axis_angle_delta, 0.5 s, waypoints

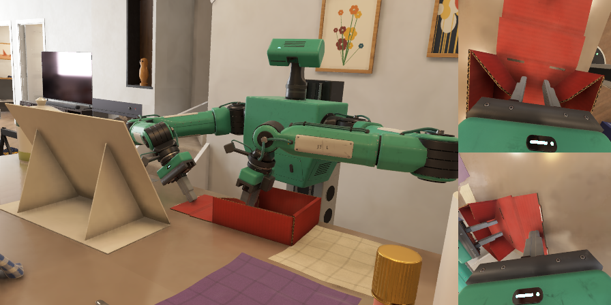R 544 19 937, -13 63 -76, 15 -75 -65, 0. L 502 189 942, 6 -24 -97, -97 -24 0, 35. Base. Camera 1220 814 1286, -70 -68 -20, -70 71 6

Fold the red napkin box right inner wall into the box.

right position: 0.0 0.1 -0.5; rotation: -0.94 -0.15 -0.29 0.2
left position: 0.0 0.0 -0.9; gripper: 3.2
base: 0.0 0.0 0.0
